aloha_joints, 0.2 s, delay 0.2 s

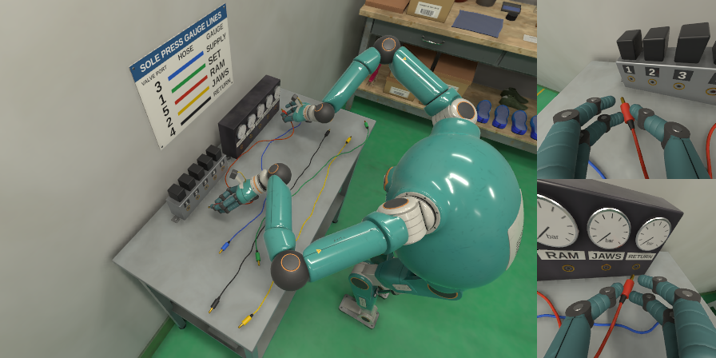R joints 138 44 -115 105 -131 75 12, 657 -96 84, 81 -23 -53, -9 -96 27, 12, tips 0 -13 148, 12 23 146, -12 9 144. L joints 76 84 -48 121 -149 95 -14, 586 412 84, 64 54 -54, 47 -84 -28, 12, tips 0 13 146, 12 -23 147, -12 -9 144. Torso joints 378. Base. Camera 119 792 945, 36 -51 -78, -81 -58 1
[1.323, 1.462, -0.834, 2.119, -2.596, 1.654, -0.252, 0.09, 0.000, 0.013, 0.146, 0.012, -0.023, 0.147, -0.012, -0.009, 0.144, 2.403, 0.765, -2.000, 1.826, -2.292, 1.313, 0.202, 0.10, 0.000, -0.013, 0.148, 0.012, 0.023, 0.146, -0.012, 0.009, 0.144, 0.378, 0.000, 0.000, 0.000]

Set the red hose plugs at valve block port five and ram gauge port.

[1.338, 1.409, -0.834, 2.251, -2.603, 1.487, -0.396, 0.00, 0.000, 0.000, 0.141, 0.012, -0.023, 0.147, -0.012, 0.011, 0.134, 2.402, 0.791, -1.983, 1.957, -2.456, 1.169, 0.139, 0.00, 0.000, -0.001, 0.144, 0.012, 0.024, 0.147, -0.012, -0.009, 0.135, 0.378, 0.000, 0.000, 0.000]
